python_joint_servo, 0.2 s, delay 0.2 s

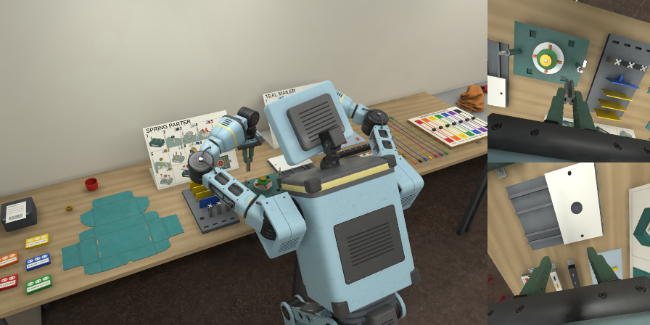R joints 135 31 -89 72 -82 101 -48, 615 -224 980, -1 0 -100, 100 -2 -1, 60. L joints 139 32 -85 96 106 -103 65, 508 148 1014, -1 1 -100, 0 100 1, 15. Torso joints 328. Base. Camera -766 738 2002, 74 -33 -58, -42 -91 -1
right.servo_j([2.363, 0.548, -1.560, 1.250, -1.423, 1.760, -0.834])
right.gripper.move(0.060)
left.servo_j([2.427, 0.566, -1.482, 1.669, 1.852, -1.804, 1.141])
left.gripper.move(0.015)
torso.move(0.328)
base.move(0.000, 0.000, 0.000)

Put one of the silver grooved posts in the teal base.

right.servo_j([2.362, 0.547, -1.560, 1.251, -1.423, 1.759, -0.833])
left.servo_j([2.402, 0.323, -1.512, 1.486, 1.819, -1.746, 1.186])
left.gripper.move(0.006)
